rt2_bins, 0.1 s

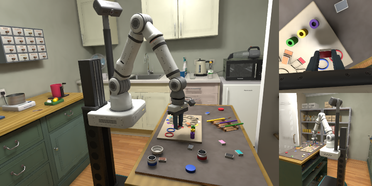R 453 -139 79, -1 -1 -100, -48 -88 1, 30. Base. Camera 586 -1019 486, -35 91 -24, 94 34 -7

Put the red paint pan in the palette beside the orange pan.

0 129 147 127 128 128 150 198 128 128 128
